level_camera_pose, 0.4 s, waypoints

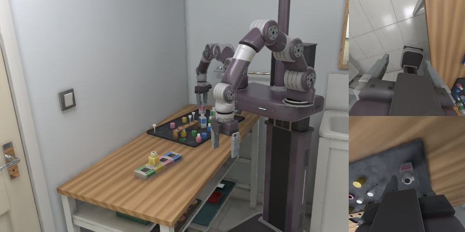R 161 654 2181, -1 100 1, 74 0 68, 54. L 166 530 1129, 0 100 0, -58 0 82, 94. Base. Camera 742, -2 32 95, 100 5 0
R540664795499600501574500568054 L541632532500600500442500582094 B500500500

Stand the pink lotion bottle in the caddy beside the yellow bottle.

R540669795499600501574500568054
